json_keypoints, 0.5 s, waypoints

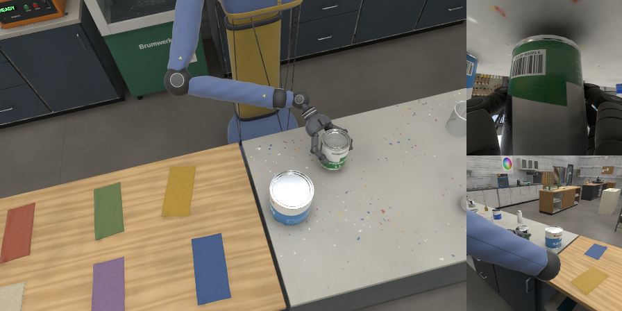R 856 89 90, 85 31 -42, -34 94 0, 95, tips 0 -59 176, 15 62 178, -15 55 178. Camera 1514 -382 1210, -56 5 -83, 22 97 -9
{"arm": {"points": [753.6, 51.2, 139.5, 875.7, 34.7, 89.5, 836.4, 142.7, 89.7], "thumb": [0.0, -59.2, 176.0], "index": [15.2, 61.6, 178.0], "middle": [-15.2, 54.8, 177.9]}}

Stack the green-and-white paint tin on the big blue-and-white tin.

{"arm": {"points": [765.2, 31.9, 301.1, 884.1, 22.6, 249.4, 849.9, 116.5, 250.3], "thumb": [0.0, -27.6, 173.2], "index": [15.2, 31.0, 175.8], "middle": [-15.2, 26.8, 174.9]}}
